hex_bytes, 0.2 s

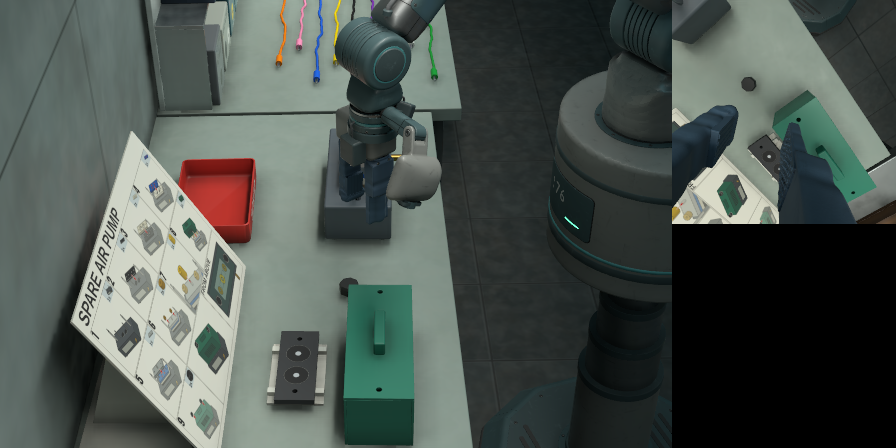R 31 935 1266, 0 100 -1, 57 -1 -82, 44. Camera 1146, -1 60 80, 100 2 0

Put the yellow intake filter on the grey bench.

9215788037FE808CE681E
